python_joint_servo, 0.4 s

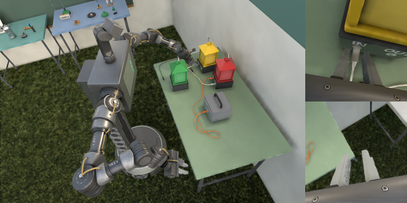R joints 43 95 -28 126 -68 -8 -57, 456 -521 407, 62 2 -79, 0 -100 -2, 23. L joints 32 58 -57 76 -22 -30 -86, 577 565 48, 59 20 -79, 32 -95 0, 24. Torso joints 870. Base. Camera 448 -825 1374, -15 58 -80, 99 8 -13
right.servo_j([0.752, 1.650, -0.482, 2.193, -1.188, -0.144, -0.991])
right.gripper.move(0.023)
left.servo_j([0.550, 1.020, -0.999, 1.321, -0.376, -0.515, -1.501])
left.gripper.move(0.024)
torso.move(0.870)
base.move(0.000, 0.000, 0.000)

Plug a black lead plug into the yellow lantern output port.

right.servo_j([0.751, 1.655, -0.486, 2.194, -1.180, -0.143, -0.991])
left.servo_j([0.539, 1.048, -0.993, 1.377, -0.387, -0.538, -1.477])
